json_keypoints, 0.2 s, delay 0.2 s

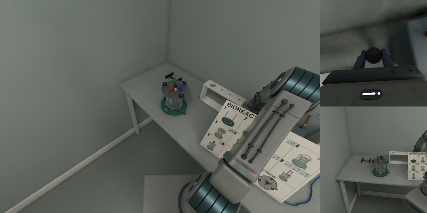R 547 -464 68, 26 -39 -88, -82 -57 1, 41. Base. Camera 4 149 734, 67 0 -74, 1 -100 0
{"arm": {"points": [515.6, -416.9, 173.6, 572.3, -446.5, 67.6, 522.1, -481.3, 68.1]}, "base": [0.0, 0.0, 0.000]}

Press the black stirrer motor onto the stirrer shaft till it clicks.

{"arm": {"points": [511.3, -414.1, 281.4, 566.6, -441.0, 175.5, 530.1, -473.2, 175.8]}}
